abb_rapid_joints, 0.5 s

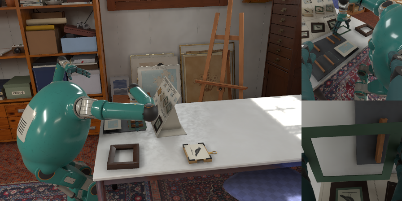R joints 94 77 -51 133 93 -96 17, 402 -198 60, 1 0 -100, 48 88 1, 126, tips 0 -84 140, 12 82 142, -12 81 142. L joints 29 60 72 135 -32 91 -97, 244 256 306, 16 -93 -34, -98 -20 9, 126, tips 0 75 145, 12 -74 147, -12 -74 147. Torso joints 316. Base. Camera -428 -1545 837, 54 76 -37, 81 -59 -4
T_ROB_R: MoveAbsJ [94.4,77.0,-51.0,132.5,93.4,-95.5,16.9], vmax, fine, tool0;
T_ROB_R: g_MoveTo 126.1;
T_ROB_R: Set_thumb [0.0,-83.9,140.4];
T_ROB_R: Set_index [11.5,81.5,142.1];
T_ROB_R: Set_middle [-11.5,81.3,142.3];
T_ROB_L: MoveAbsJ [28.5,60.2,71.8,134.7,-32.3,91.1,-96.7], vmax, fine, tool0;
T_ROB_L: g_MoveTo 126.1;
T_ROB_L: Set_thumb [0.0,75.1,145.5];
T_ROB_L: Set_index [11.5,-74.1,146.5];
T_ROB_L: Set_middle [-11.5,-74.1,146.5];
Set_torso [316.0];
Set_base [0.0,0.0,0.0];

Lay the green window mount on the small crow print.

T_ROB_R: MoveAbsJ [78.1,111.4,-45.7,135.6,102.1,-77.4,-10.2], vmax, fine, tool0;
T_ROB_R: Set_thumb [0.0,-77.1,143.8];
T_ROB_R: Set_index [11.5,77.1,144.0];
T_ROB_R: Set_middle [-11.5,74.7,145.2];
T_ROB_L: MoveAbsJ [28.5,60.3,71.7,134.7,-32.3,91.1,-96.8], vmax, fine, tool0;
